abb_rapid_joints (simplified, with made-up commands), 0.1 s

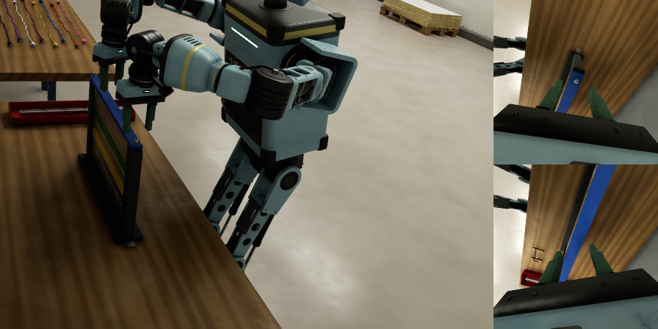R joints 115 15 -100 80 -75 86 -59, 497 -42 358, 0 0 -100, 84 55 0, 50. L joints 110 39 -93 93 97 -92 152, 497 212 355, 0 0 -100, 99 15 0, 50. Torso joints 504. Base. Camera 889 1297 946, -49 -72 -49, -87 46 20
T_ROB_R: MoveAbsJ [114.9,14.6,-99.9,80.5,-75.5,86.0,-59.0], v10, fine, tool0;
T_ROB_R: g_MoveTo 49.8;
T_ROB_L: MoveAbsJ [109.6,39.5,-92.6,92.9,96.7,-92.4,152.0], v10, fine, tool0;
T_ROB_L: g_MoveTo 49.6;
Set_torso [503.6];
Set_base [0.0,0.0,0.0];

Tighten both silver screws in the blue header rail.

T_ROB_R: MoveAbsJ [113.9,22.4,-98.9,85.7,-77.4,87.1,-85.7], v400, fine, tool0;
T_ROB_L: MoveAbsJ [108.9,39.4,-92.8,92.5,96.2,-91.8,157.5], v50, fine, tool0;
Set_base [0.1,0.0,0.0];
